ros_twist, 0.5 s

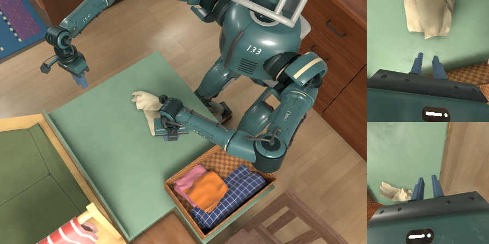R 587 -281 100, 0 26 -97, 25 -93 -25, 20. L 446 69 71, 0 0 -100, -86 51 0, 25. Base. Camera 734 437 1212, -28 -31 -91, -79 61 4

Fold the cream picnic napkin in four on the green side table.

right_twist: {linear: {x: 0.000, y: 0.000, z: 0.000}, angular: {x: 0.00, y: 0.00, z: 0.00}}
right_gripper: {position: 0.020}
left_twist: {linear: {x: -0.030, y: -0.034, z: -0.032}, angular: {x: 0.00, y: 0.01, z: 0.65}}
left_gripper: {position: 0.025}
cmd_vel: {linear: {x: 0.000, y: 0.000}, angular: {z: 0.000}}
